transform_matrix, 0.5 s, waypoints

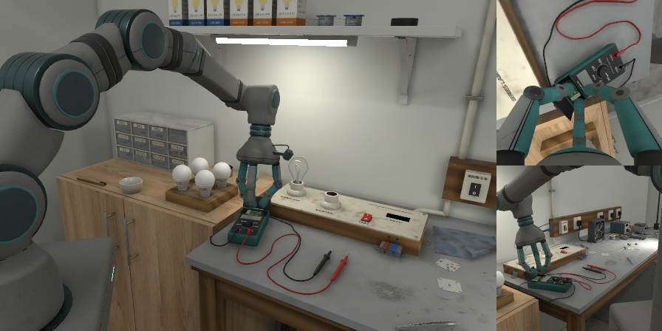R 505 397 68, -12 -21 -97, -99 0 12, 22, tips 0 -22 178, 17 10 177, -18 10 177. Camera 247 -525 498, 24 92 -32, 97 -24 2
matrix: 0.026 -0.993 -0.118 0.505 -0.977 0.000 -0.213 0.397 0.211 0.121 -0.970 0.068; gripper: 0.022; thumb: 0.000 -0.022 0.178; index: 0.017 0.010 0.177; middle: -0.018 0.010 0.177

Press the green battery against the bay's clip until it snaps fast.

matrix: 0.041 -0.988 -0.149 0.506 -0.980 -0.011 -0.197 0.397 0.193 0.154 -0.969 0.069; gripper: 0.034; thumb: 0.000 -0.028 0.179; index: 0.024 0.014 0.179; middle: -0.024 0.014 0.179
